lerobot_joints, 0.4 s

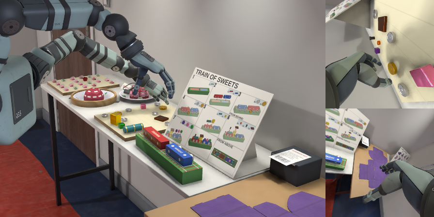R joints 152 11 48 88 55 -26 -15, 550 -88 328, 0 0 -100, 100 0 0, 81, tips 13 -10 103, 18 89 104, 3 90 105, -11 90 102. L joints 150 72 -20 69 -12 -22 -120, 475 671 53, 38 50 -78, -80 61 0, 31, tips 12 -9 105, 12 -69 105, 6 -36 62, -8 -34 56. Torso joints 624. Base. Camera 729 -1238 685, -12 94 -33, 99 13 1
{"right_j1.pos": 151.9, "right_j2.pos": 11.2, "right_j3.pos": 48.5, "right_j4.pos": 87.5, "right_j5.pos": 54.6, "right_j6.pos": -25.8, "right_j7.pos": -14.6, "right_grip.pos": 100, "right_thumb_x.pos": 12.5, "right_thumb_y.pos": -10.3, "right_thumb_z.pos": 103.3, "right_index_x.pos": 17.8, "right_index_y.pos": 89.0, "right_index_z.pos": 104.3, "right_middle_x.pos": 3.3, "right_middle_y.pos": 89.6, "right_middle_z.pos": 105.3, "right_ring_x.pos": -10.6, "right_ring_y.pos": 89.9, "right_ring_z.pos": 102.2, "left_j1.pos": 150.2, "left_j2.pos": 72.4, "left_j3.pos": -20.1, "left_j4.pos": 68.5, "left_j5.pos": -12.0, "left_j6.pos": -21.6, "left_j7.pos": -120.1, "left_grip.pos": 38, "left_thumb_x.pos": 12.2, "left_thumb_y.pos": -9.2, "left_thumb_z.pos": 104.8, "left_index_x.pos": 12.4, "left_index_y.pos": -68.7, "left_index_z.pos": 105.4, "left_middle_x.pos": 5.7, "left_middle_y.pos": -36.4, "left_middle_z.pos": 62.1, "left_ring_x.pos": -8.3, "left_ring_y.pos": -33.8, "left_ring_z.pos": 55.5, "t1.pos": 624.1, "forward.pos": 0.0, "left.pos": 0.0, "turn_left.pos": 0.0}

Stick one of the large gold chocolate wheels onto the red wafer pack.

{"right_j1.pos": 151.9, "right_j2.pos": 11.3, "right_j3.pos": 48.5, "right_j4.pos": 87.6, "right_j5.pos": 54.6, "right_j6.pos": -25.8, "right_j7.pos": -14.6, "right_grip.pos": 100, "right_thumb_x.pos": 12.5, "right_thumb_y.pos": -10.3, "right_thumb_z.pos": 103.3, "right_index_x.pos": 17.8, "right_index_y.pos": 89.0, "right_index_z.pos": 104.3, "right_middle_x.pos": 3.3, "right_middle_y.pos": 89.6, "right_middle_z.pos": 105.3, "right_ring_x.pos": -10.6, "right_ring_y.pos": 89.9, "right_ring_z.pos": 102.2, "left_j1.pos": 141.6, "left_j2.pos": 74.5, "left_j3.pos": -12.6, "left_j4.pos": 66.9, "left_j5.pos": -12.9, "left_j6.pos": -20.4, "left_j7.pos": -121.4, "left_grip.pos": 28, "left_thumb_x.pos": 12.2, "left_thumb_y.pos": -14.2, "left_thumb_z.pos": 104.7, "left_index_x.pos": 12.4, "left_index_y.pos": -61.9, "left_index_z.pos": 105.5, "left_middle_x.pos": 5.7, "left_middle_y.pos": -36.4, "left_middle_z.pos": 61.3, "left_ring_x.pos": -8.2, "left_ring_y.pos": -33.8, "left_ring_z.pos": 55.6, "t1.pos": 624.1, "forward.pos": -0.1, "left.pos": 0.0, "turn_left.pos": 0.0}
